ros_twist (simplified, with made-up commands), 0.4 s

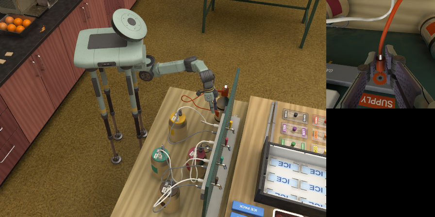R 639 -483 322, 20 -24 -95, 35 92 -16, 15. Base. Camera 326 -1791 1822, 0 67 -75, 100 -5 -4

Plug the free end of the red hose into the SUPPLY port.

twist: {linear: {x: 0.041, y: -0.018, z: -0.003}, angular: {x: 0.00, y: 0.00, z: 0.00}}
gripper: {position: 0.000}
cmd_vel: {linear: {x: 0.000, y: 0.000}, angular: {z: 0.000}}
